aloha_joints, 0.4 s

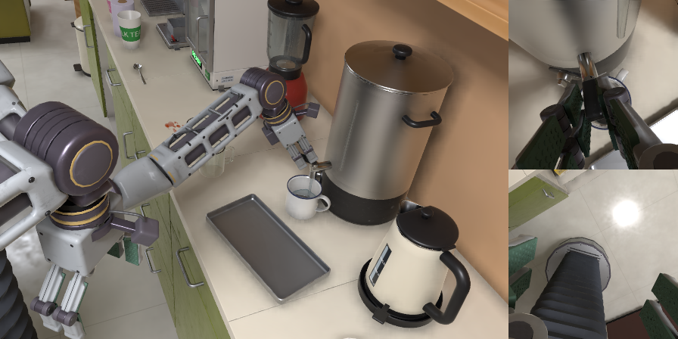R joints 103 23 -86 97 -78 98 -105, 508 12 343, 0 0 -100, 0 -100 0, 112. L joints 55 -13 60 93 -42 -81 -23, 620 622 174, 40 34 -85, 65 -76 0, 18. Torso joints 467. Camera 797 -277 873, -24 73 -64, 93 37 8
[0.964, -0.221, 1.040, 1.632, -0.734, -1.412, -0.408, 0.16, 1.790, 0.398, -1.497, 1.687, -1.354, 1.703, -1.831, 1.00, 0.467]

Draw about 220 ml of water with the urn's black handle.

[0.963, -0.222, 1.042, 1.629, -0.742, -1.424, -0.404, 0.11, 1.790, 0.398, -1.497, 1.687, -1.354, 1.703, -1.831, 1.00, 0.467]
